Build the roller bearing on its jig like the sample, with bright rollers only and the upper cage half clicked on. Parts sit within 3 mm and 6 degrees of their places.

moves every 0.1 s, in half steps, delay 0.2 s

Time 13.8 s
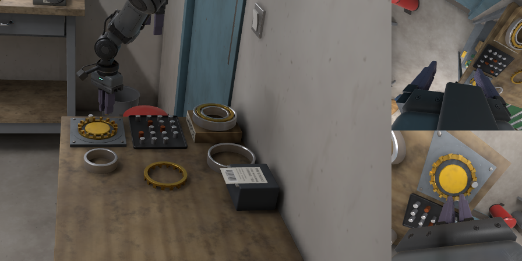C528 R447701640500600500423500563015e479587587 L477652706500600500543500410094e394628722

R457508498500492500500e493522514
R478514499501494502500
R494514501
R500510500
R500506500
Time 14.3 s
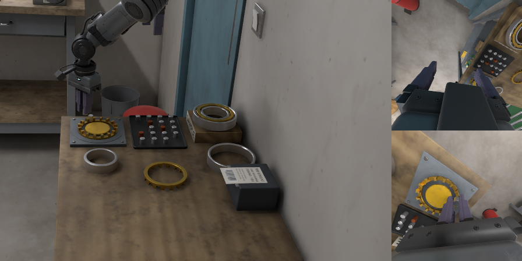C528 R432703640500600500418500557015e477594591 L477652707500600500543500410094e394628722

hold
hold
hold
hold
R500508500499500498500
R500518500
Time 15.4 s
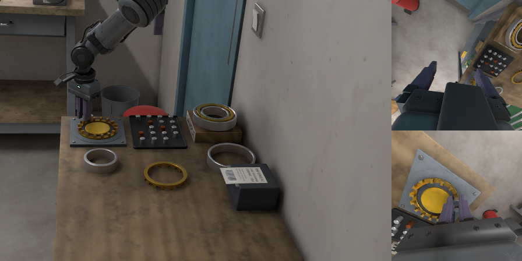C528 R432709640500600500418500557015e476597591 L477652707500600500543500410094e394628722

R502502499
hold
hold
R500502500500500500513
hold
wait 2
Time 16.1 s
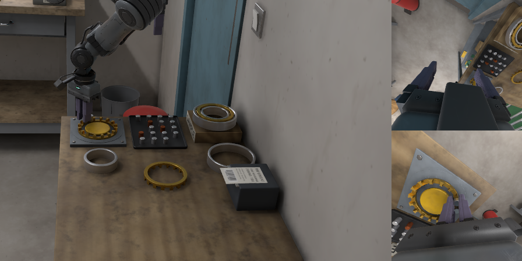C528 R432710640500600500418500557015e474598590 L477652706500600500543500410094e394628722

hold
hold
R500480500
R507462497
R542470485
R573488472
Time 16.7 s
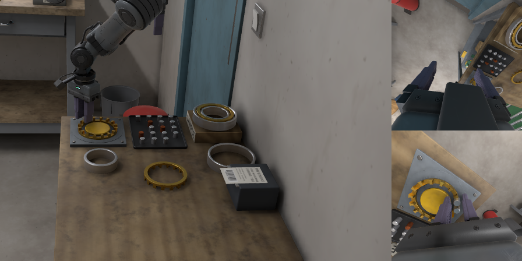C528 R432708640500600500418500557028e474598589 L477652707500600500543500410094e394628722

R590496465e507452457
R590500465e505456463
R590504467e503462468
R590504465
R590504465
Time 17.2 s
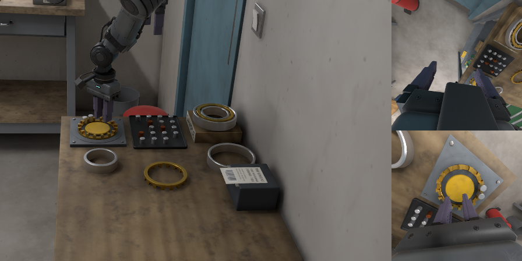C528 R450704633500600500418500557028e476587579 L477652706500600500543500410094e394628722

R588506466
R577508471
R564510477
R540516486
R519520493
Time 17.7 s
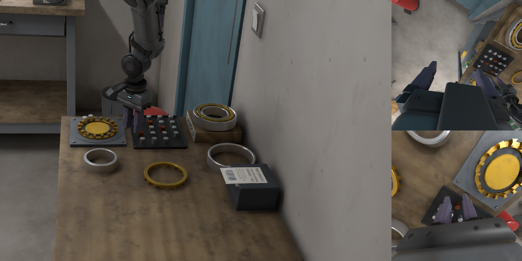C528 R474706623500600500418500557028e476580573 L477652706500600500543500410094e394628722

R505516497
R502510499
hold
R498502501
hold
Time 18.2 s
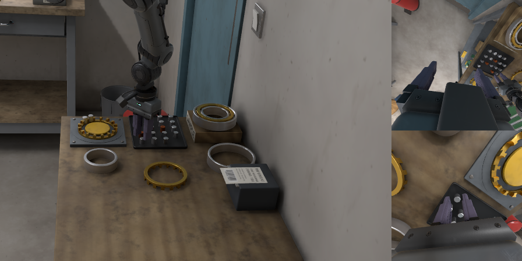C528 R480710621500600500418500557028e476582574 L477652706500600500543500410094e394628722

hold
hold
R497512499500500500485
R497522499
R498518501
hold
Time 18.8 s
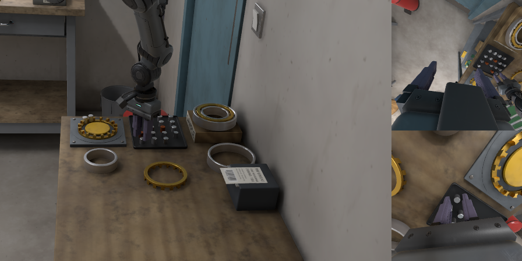C528 R480711621500600500418500557028e476582574 L477652706500600500543500410094e394628722

hold
hold
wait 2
R499480498e505484496
R496460500500498500500
R475446507500492500500
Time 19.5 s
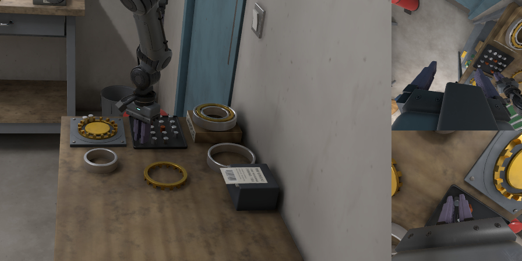C528 R479713621500600500418500557015e476584575 L477652706500600500543500410094e394628722

R445446515500484500500
R420464522500482500500
R404484527500482500500
R396496529500480500500e505522524
R398498528498480501500e509526533
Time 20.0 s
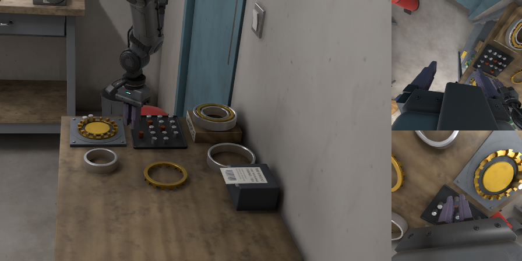C528 R466701625500600500412500547015e475579571 L477652706500600500543500410094e394628722

R400500527500482500500e498540529
R400502527501482502500e488552526
R412502524501482502500
R434504520500482500500
R459510511500486500500
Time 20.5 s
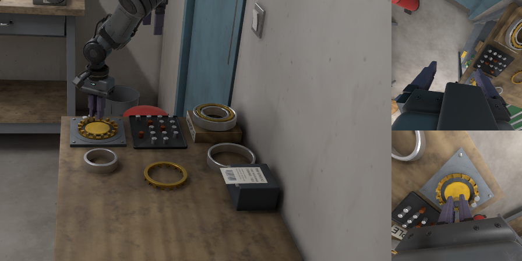C528 R440701632500600500405500532015e475588578 L477652706500600500543500410094e394628722

R478514506500492500500
R494514501500496500500
R500510500
hold
R500502500
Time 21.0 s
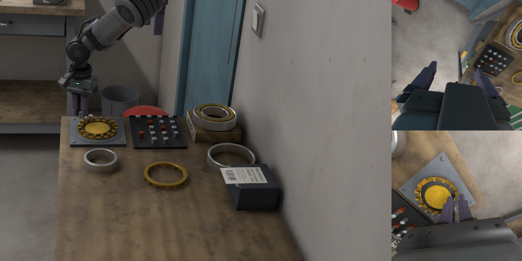C528 R430704635500600500402500521015e474595584 L477652707500600500543500410094e394628722

hold
hold
hold
R500508500
R500516500
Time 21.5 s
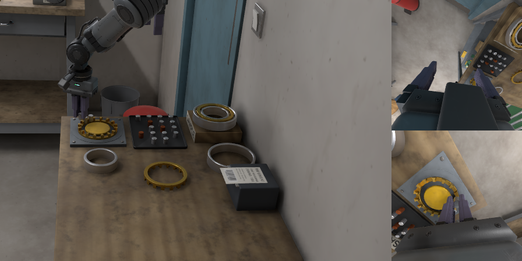C528 R430704635500600500402500521015e474595584 L477652706500600500543500410094e394628722

R500520500
R500520500
R500516500
R499510498
hold
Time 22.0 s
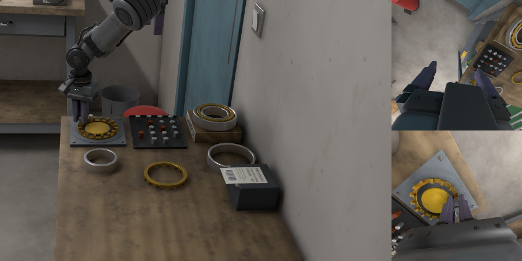C528 R430709635500600500402500521015e473597584 L477652707500600500543500410094e394628722

hold
hold
R500500500500500500513
hold
hold
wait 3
